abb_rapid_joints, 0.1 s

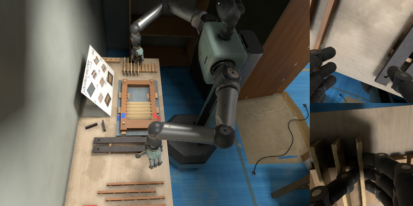R joints 90 51 -115 90 -70 3 -51, 504 -355 37, -10 0 -100, -100 1 10, 0, tips 0 -9 145, 23 9 146, 0 9 146, -23 9 147. L joints 105 76 -114 97 -80 3 -139, 454 505 136, 0 -1 -100, 36 -93 0, 72, tips 0 46 145, 23 -44 147, 0 -44 146, -23 -44 147. Torso joints 769. Base. Camera 565 969 1289, -11 -58 -81, -99 7 9
T_ROB_R: MoveAbsJ [90.0,51.1,-114.6,90.2,-69.7,3.2,-50.5], vmax, fine, tool0;
T_ROB_R: g_MoveTo 0.3;
T_ROB_R: Set_thumb [0.0,-9.1,144.5];
T_ROB_R: Set_index [23.0,8.9,146.4];
T_ROB_R: Set_middle [0.0,8.9,146.1];
T_ROB_R: Set_ring [-23.0,8.7,146.5];
T_ROB_L: MoveAbsJ [105.1,76.4,-114.1,97.1,-80.2,2.7,-138.5], vmax, fine, tool0;
T_ROB_L: g_MoveTo 72.3;
T_ROB_L: Set_thumb [0.0,46.4,144.8];
T_ROB_L: Set_index [23.0,-43.9,146.7];
T_ROB_L: Set_middle [0.0,-43.5,146.5];
T_ROB_L: Set_ring [-23.0,-44.2,146.7];
Set_torso [768.9];
Set_base [0.0,0.0,0.0];

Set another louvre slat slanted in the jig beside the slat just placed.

T_ROB_R: g_MoveTo 0.2;
T_ROB_R: Set_thumb [0.0,17.2,128.0];
T_ROB_R: Set_index [23.0,-5.7,139.0];
T_ROB_R: Set_middle [0.0,-5.8,138.9];
T_ROB_R: Set_ring [-23.0,-5.7,139.1];
T_ROB_L: g_MoveTo 72.2;
T_ROB_L: Set_thumb [0.0,46.9,144.8];
T_ROB_L: Set_index [23.0,-44.6,146.6];
T_ROB_L: Set_middle [0.0,-43.9,146.5];
T_ROB_L: Set_ring [-23.0,-45.3,146.6];
Set_base [0.0,-0.1,0.0];
